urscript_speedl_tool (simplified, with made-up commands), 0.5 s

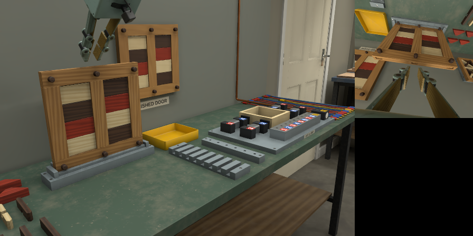R -260 48 915, -48 70 52, -73 0 -68, 30. Base. Camera 412, -1 28 96, 100 3 0

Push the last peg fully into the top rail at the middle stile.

speedl(in_tool([0.032, -0.002, -0.144, 0.00, 0.00, -0.01]), a=5)
rq_move(133)
set_base([0.000, 0.000, 0.000])
